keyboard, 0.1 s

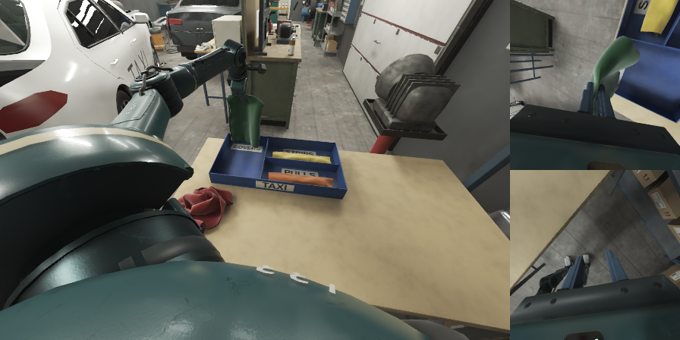R 486 516 -25, 6 100 6, 77 -1 -64, 40. L -48 329 762, 8 87 49, -14 50 -85, 8. Base. Head 45 45. Camera 628, 0 71 71, 100 0 0

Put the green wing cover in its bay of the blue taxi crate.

L> x4
